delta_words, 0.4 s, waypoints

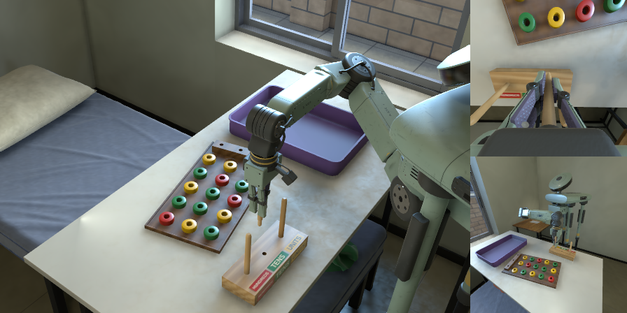R 82 929 1011, 0 100 1, 58 -1 81, 11. Base. Camera 1065, 1 61 79, 100 -2 0

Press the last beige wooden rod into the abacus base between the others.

R right 9 down 16 near 65 tipaway 0 close 11 B500500500
